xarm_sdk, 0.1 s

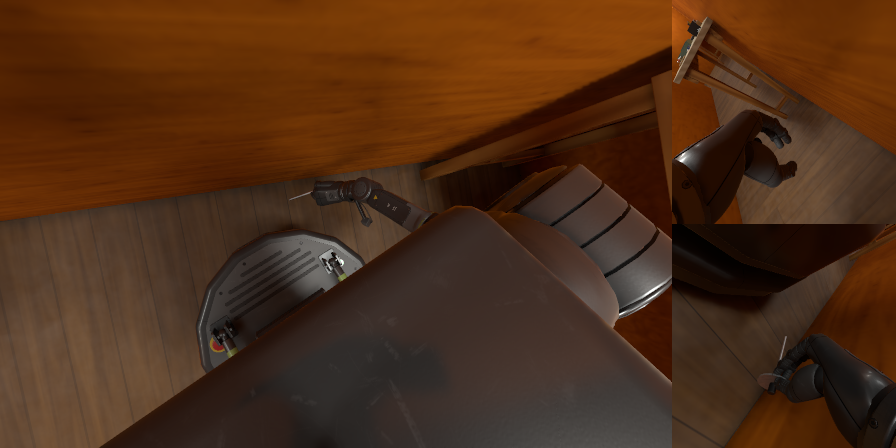R 286 -291 106, 29 -26 -92, 19 96 -20, 0, tips 15 39 124, 23 52 125, 6 53 125, -10 41 57, -22 40 52. L 427 355 738, -15 0 -99, -58 -81 9, 28, tips 15 -25 124, 24 -68 125, 6 -68 125, -10 -40 66, -22 -39 60. Base. Head -35 63. Camera 275 -36 981, -12 -26 -96, -49 -82 28
right.set_servo_cartesian([285.5, -290.5, 105.8, -167.5, 19.3, 172.9])
right.set_gripper_position(0)
right.move_thumb(14.9, 38.6, 123.7)
right.move_index(22.9, 51.8, 125.2)
right.move_middle(5.8, 53.5, 124.7)
right.move_ring(-9.8, 40.9, 57.2)
right.move_little(-21.5, 40.0, 52.0)
left.set_servo_cartesian([427.0, 355.4, 737.8, 175.0, 6.9, -36.1])
left.set_gripper_position(246)
left.move_thumb(15.4, -25.3, 123.9)
left.move_index(23.8, -67.8, 125.1)
left.move_middle(6.1, -68.3, 125.0)
left.move_ring(-9.6, -40.2, 65.8)
left.move_little(-21.7, -38.6, 59.5)
base.move(0.0, 0.0, 0.0)
head.move(-34.6, 62.8)

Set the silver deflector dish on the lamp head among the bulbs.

right.set_servo_cartesian([279.2, -287.7, 140.0, -167.6, 19.4, 172.9])
right.move_thumb(17.4, 58.3, 115.6)
right.move_index(20.7, 41.2, 120.6)
right.move_middle(5.3, 45.2, 120.4)
right.move_ring(-9.9, 41.2, 56.7)
right.move_little(-21.2, 40.2, 51.5)
left.set_servo_cartesian([427.1, 355.4, 737.7, 175.0, 6.9, -36.1])
left.set_gripper_position(241)
left.move_thumb(15.4, -26.0, 123.9)
left.move_index(24.7, -67.7, 125.2)
left.move_middle(6.0, -68.4, 125.0)
left.move_ring(-9.7, -40.1, 65.8)
left.move_little(-21.4, -38.9, 58.9)
base.move(-0.1, 0.0, 0.0)
